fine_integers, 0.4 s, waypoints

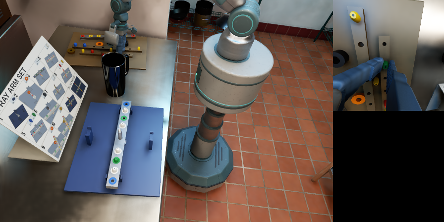R 603 -54 937, 3 18 -98, 12 98 18, 15. Base. Camera 266 1017 1777, 2 -65 -76, -98 -15 10
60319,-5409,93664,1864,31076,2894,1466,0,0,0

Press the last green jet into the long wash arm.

59737,-5525,93877,-9883,30283,2817,670,0,1,0
